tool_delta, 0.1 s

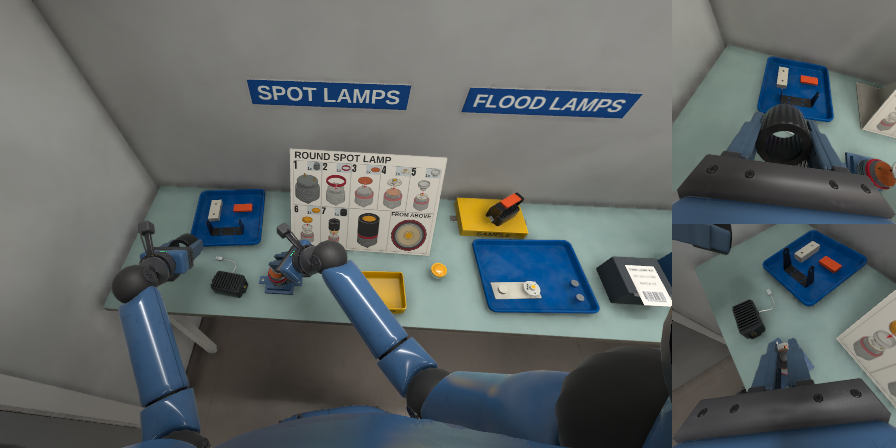R -152 771 410, -62 71 33, 47 0 88, 15. L -384 731 435, -1 64 77, 100 0 1, 58. Base. Camera 887, 0 82 57, 100 0 0

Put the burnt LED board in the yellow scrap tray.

R467518460490500511497 L500500499500500500490 B500500500
